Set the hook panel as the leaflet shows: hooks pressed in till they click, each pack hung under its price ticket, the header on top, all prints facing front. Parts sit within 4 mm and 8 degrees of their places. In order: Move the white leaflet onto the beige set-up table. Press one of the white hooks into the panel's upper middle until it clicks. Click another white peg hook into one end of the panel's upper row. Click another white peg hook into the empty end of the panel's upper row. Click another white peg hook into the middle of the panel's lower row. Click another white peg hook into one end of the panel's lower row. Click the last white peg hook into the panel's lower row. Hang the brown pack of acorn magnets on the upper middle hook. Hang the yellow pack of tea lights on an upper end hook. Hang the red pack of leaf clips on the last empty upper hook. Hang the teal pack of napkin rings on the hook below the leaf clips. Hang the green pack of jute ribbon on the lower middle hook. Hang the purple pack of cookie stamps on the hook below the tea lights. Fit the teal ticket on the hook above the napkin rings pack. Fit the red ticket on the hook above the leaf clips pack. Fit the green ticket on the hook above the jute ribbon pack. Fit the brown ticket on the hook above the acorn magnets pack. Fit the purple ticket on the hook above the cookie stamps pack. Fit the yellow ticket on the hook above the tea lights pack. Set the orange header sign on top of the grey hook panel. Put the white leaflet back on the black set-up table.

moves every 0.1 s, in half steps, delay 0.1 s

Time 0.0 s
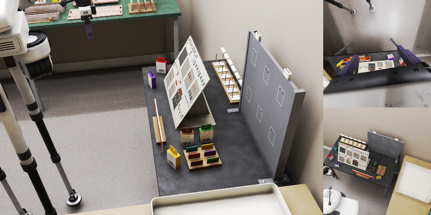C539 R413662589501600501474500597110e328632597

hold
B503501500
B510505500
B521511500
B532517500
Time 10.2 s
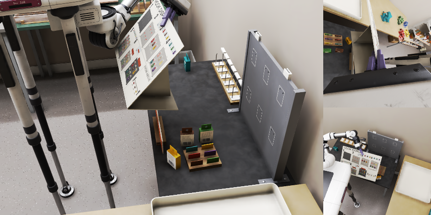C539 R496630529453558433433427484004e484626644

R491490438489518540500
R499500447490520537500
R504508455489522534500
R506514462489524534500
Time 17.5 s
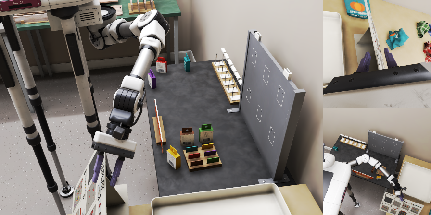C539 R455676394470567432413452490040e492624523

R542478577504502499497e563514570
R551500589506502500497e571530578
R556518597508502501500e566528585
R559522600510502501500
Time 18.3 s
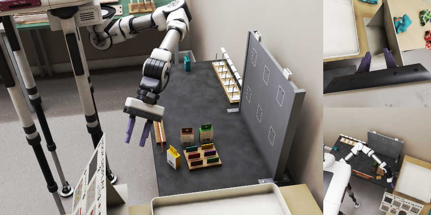C539 R476677430469572438413453488037e513629557

R559526602510502501500
R559526600510504501500
R559526600508504501500
R559528602509504499500
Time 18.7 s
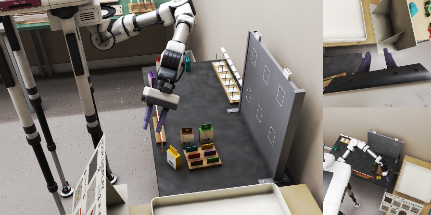C539 R488682451468576443412454487037e517633576

R557528601511502499500
R557526601511502499500
R557526601511502499500
R559526602509504499500
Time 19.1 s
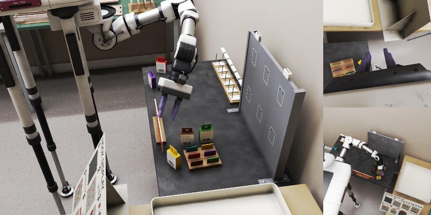C539 R500687471469580448412456485037e517637594

R557524601509504499500
R557524601509504499500
R556524603509502497500
R556524603509502497500
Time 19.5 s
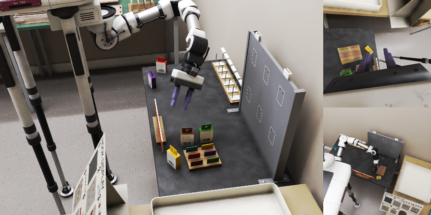C539 R511692492468583453411457485037e514640610

R556524603512504496500
R556524603512504496500
R556524603510504495500
R554524604508502494500
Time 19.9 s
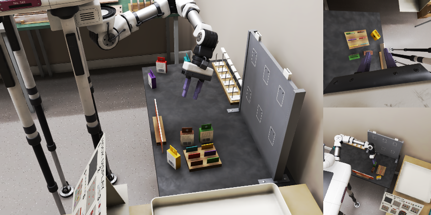C539 R523697513470587460409461484037e508642623

R554524604510502495500
R554524604511502493500
R554524602511504493500
R554522604511504493500
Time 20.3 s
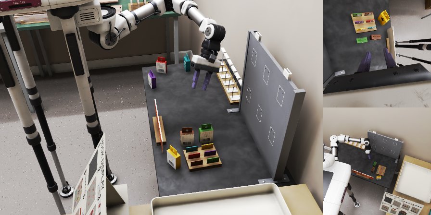C539 R533702534474590466407466483037e502643633

R554522604511504493500
R553522606511504493500
R553524606509504491500
R553522606509504491500
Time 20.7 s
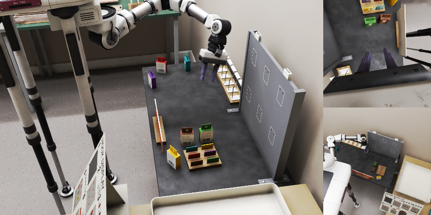C539 R544706556477594473405472483037e497644639

R551522606509504491500
R551522606511504491500
R553522606511504491500
R553522606511504491500
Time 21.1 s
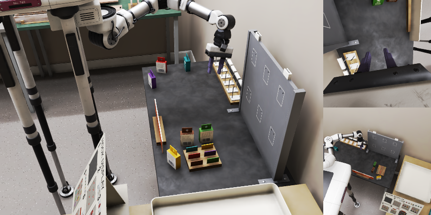C539 R555711577483596480403479484037e493646643

R553522606510504489500
R551522606510504489500
R551522606509504491500
R553520606511504491500
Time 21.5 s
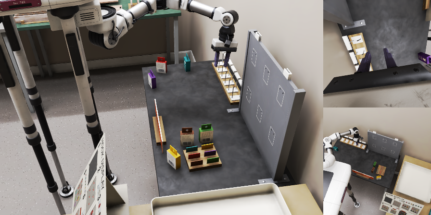C539 R565715599489598487402487486037e491648645

R553522606512502489500
R553522606512504489500
R554522604509504491500
R551522599509504491500
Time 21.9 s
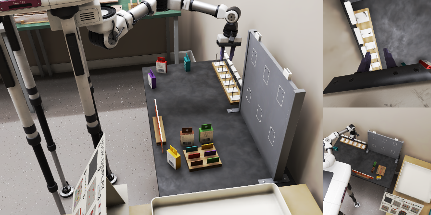C539 R576720621495600494401494488037e492651645

R542532583509502491500
R532542563507502492500
R520544534
R510538514
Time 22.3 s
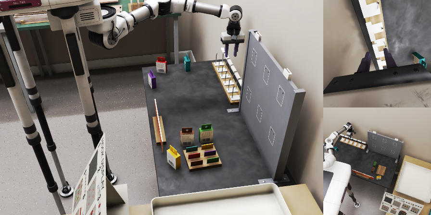C539 R584726637500600499401500489037e495656643

R503520503
hold
R501500498
hold
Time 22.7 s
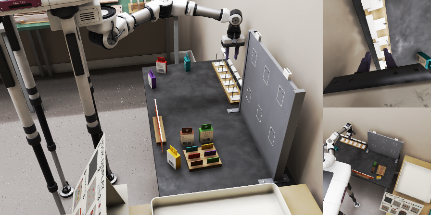C539 R584730638500600500401500489037e495658643

hold
R500500500
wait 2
R497510503
R496520507501498498500
R496534507
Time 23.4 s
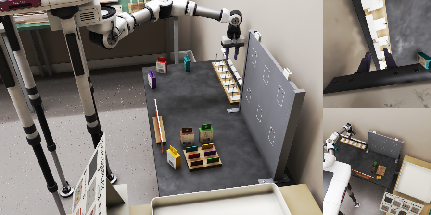C539 R584732638501600500401501489037e495658643

R496540505
R499538502
R500530500
R500516500
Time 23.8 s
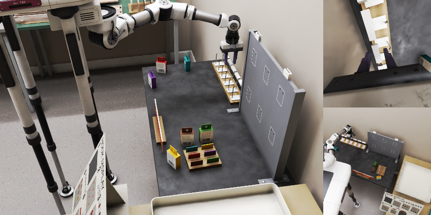C539 R584739639501600500401501488037e495662643

hold
R500500500
R500500500500500500463
hold
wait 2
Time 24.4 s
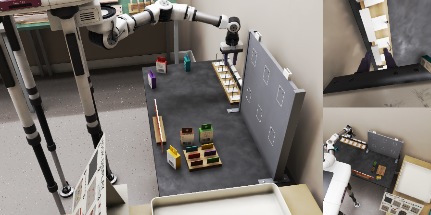C539 R583740639501600500401501488028e495663643

hold
hold
R500498500
R500490500
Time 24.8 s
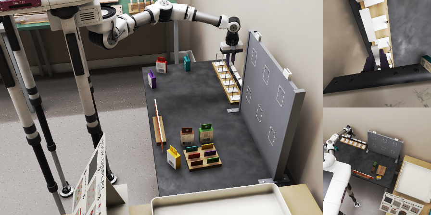C539 R583740639501600500401501488015e495663643

R501476498
R497462497
R489454494503496499500
R472450482503490497500
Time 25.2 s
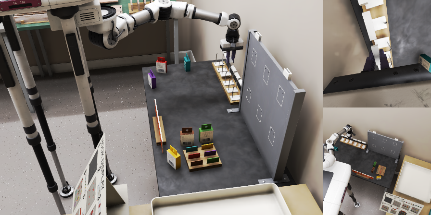C539 R583734638501600500401502487015e493659645

R453446470505486497500e463442530
R435442460508482496500
R427440453508478496500
R423440447508476494500
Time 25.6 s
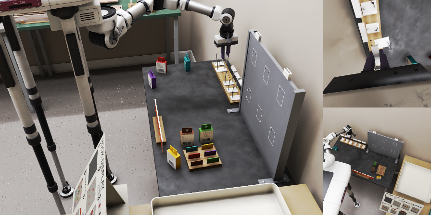C539 R571722631505600506403506476015e483646651

R424440443508476494500
R425440439509478492500
R429442436509480491500e460452508
R432446431510480489500e467476510
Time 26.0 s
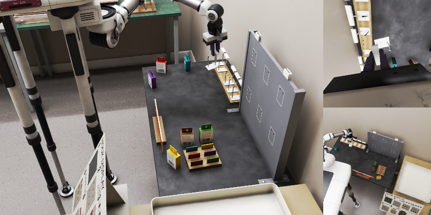C539 R556710619509599514409514462015e474633653

R438450427509482484500e480498510
R445456418511486480500e492498504
R454462409511490478500e514508496
R470474401511498474500e534502482
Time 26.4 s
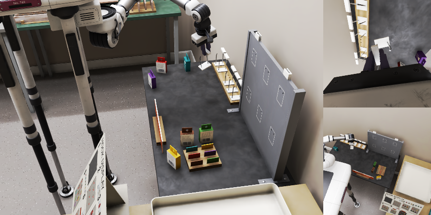C539 R545701603520595523416529454015e472632654

R486486396510504470500e549492468
R504502398511510466500e561488455
R520514403509516467500
R534524410508520469500
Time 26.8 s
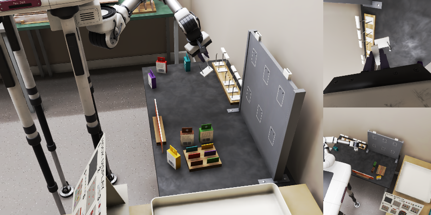C539 R545701582542586528422550462015e483631646

R542530417508524469500
R544528420508524469500
R544524420506524468500
R542514419506522468500
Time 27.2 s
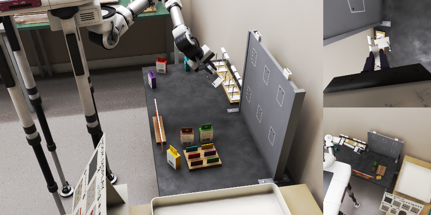C539 R554706565564573524430568477015e497634635

R538504418507522466500
R534492417509520465500
R528482415508518465500
R523468413508514465500
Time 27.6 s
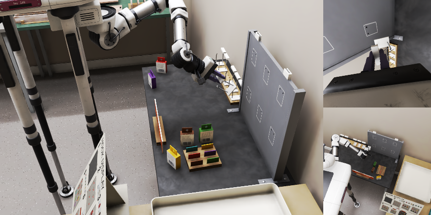C539 R561705548582555517446584490015e508637621

R517458411506512464500e537484407
R511444411506510462500e531474401
R506432411506510462500
R501422414504506461500
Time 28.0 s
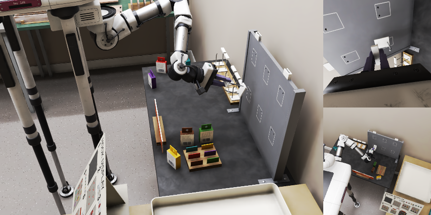C539 R563695530594531512469595497015e514634602

R498416417504504463500
R492412423503502467500
R491414432502502469500
R503430448502500475500
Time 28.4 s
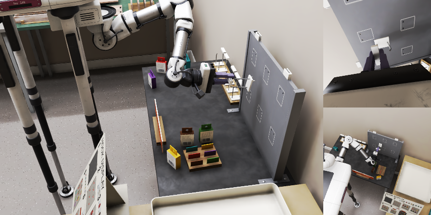C539 R562677515599508511492600500015e516630587

R518450466501500484500
R528472484501500492500
R529488495499500496500
R519498500
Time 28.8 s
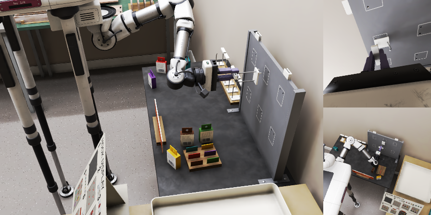C539 R566670510599500512500600500015e515628583

hold
hold
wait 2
R509500499
R518500497501500498500
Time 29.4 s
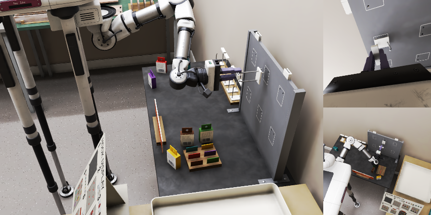C539 R567670510599500512500600500015e515628583

R522500499
R517500499
R514500503
R512500502
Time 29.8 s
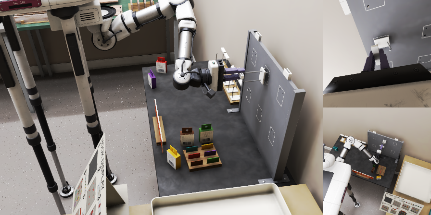C539 R571670510599499512501600500015e516628583

hold
hold
R500500500
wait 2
R506500500
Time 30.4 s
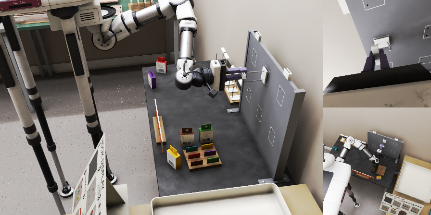C539 R572670510599499512501600500015e516628583

R510500501
R516500501
R518500502
R524500504
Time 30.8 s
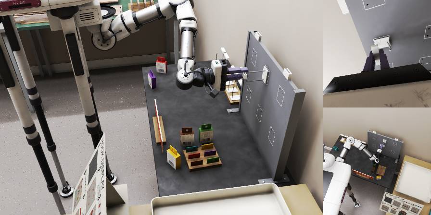C539 R573670510599500512500600500015e516629583

R527502503
R527500503
R525500502
R516500501
R508500501
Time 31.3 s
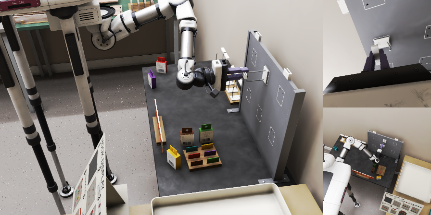C539 R574670510599499512501600500015e516629583

R498500499
R492500499
R490500499
hold
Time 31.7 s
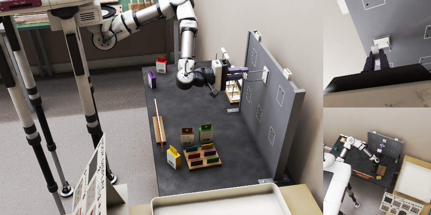C539 R574670510599499512501600500015e516629583

hold
R496500501
R500500500500500500523
hold
R500500500
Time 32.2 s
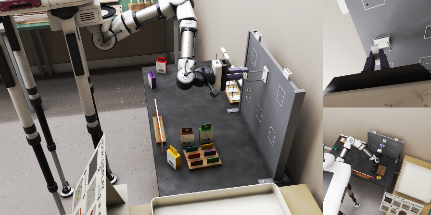C539 R574670510599499512501600500022e516629583

hold
hold
hold
R498500499
R488500498
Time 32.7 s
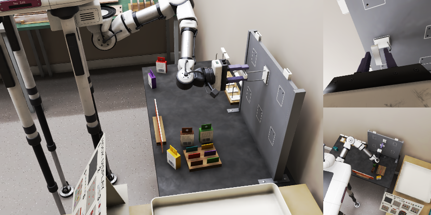C539 R574670510599499512501600500038e516629583

R473500497
R457500496
R449502500499498502500
R459508516500496506500
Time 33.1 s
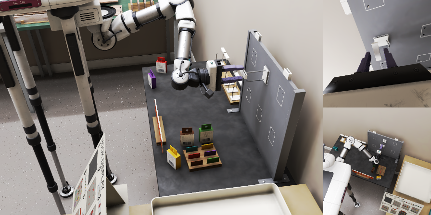C539 R566670510599500512500600500038e516628582

R479516537500492513500
R498526569501488522500
R506534590501486528500
R510540604500484532500
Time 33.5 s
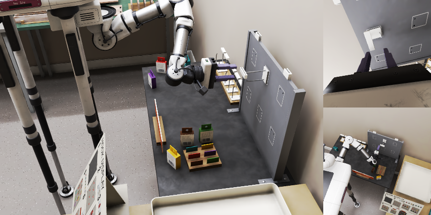C539 R564675522597513519487599500038e515628591

R510542609500482532500
R512542609501482534500
R510544609501484534500
R510544609499486534500
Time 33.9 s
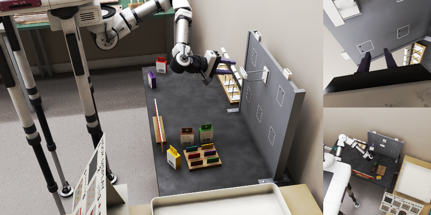C539 R566684544589535530464593498038e510628609

R508544608499486534500
R508544608497486533500
R507546606497488533500e461532586
R507548606496490532500e459544585
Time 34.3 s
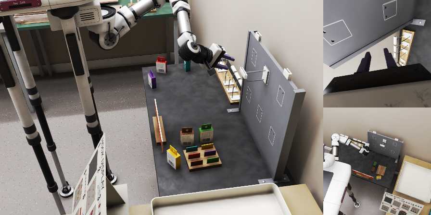C539 R568693566576554537444583493038e502631626

R508550604496492530500
R508550602494494530500
R507552599492496529500
R508548602492498529500
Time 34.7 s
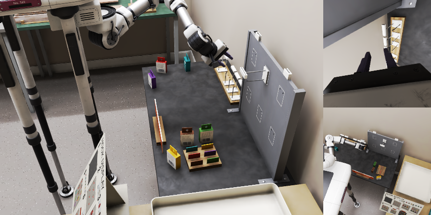C539 R569703586561570537429569487038e493637641

R508546602493498527500
R510542602493500527500
R510540602495500528500
R511534605495502528500
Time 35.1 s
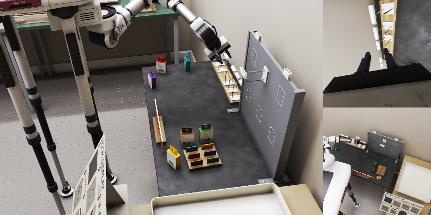C539 R571712607545582534417553484038e484639649

R513530606495502528500
R513528606495502528500
R515526606495502528500
R515524606497504528500
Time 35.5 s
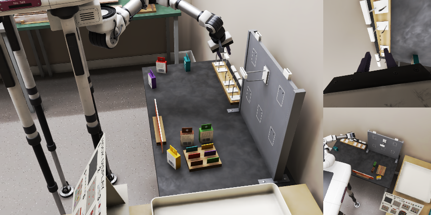C539 R574718629529591530408535483038e480643653

R515520606497504528500
R515518606497506527500
R516516609497504527500
R518516605498504525500
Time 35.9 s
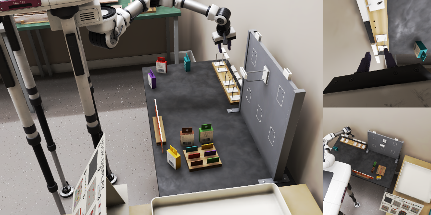C539 R577722651511596527402516486038e483647651

R518516599498506525500
R512526584500506519500
R508536564500504513500
R504540539500502506500
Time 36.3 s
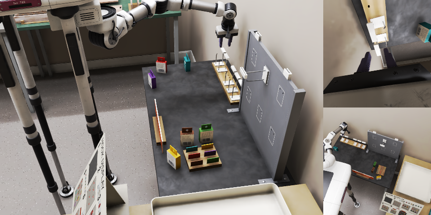C539 R579727668499597525401502489038e491655646

R504532520501500503500
R501518509
hold
hold
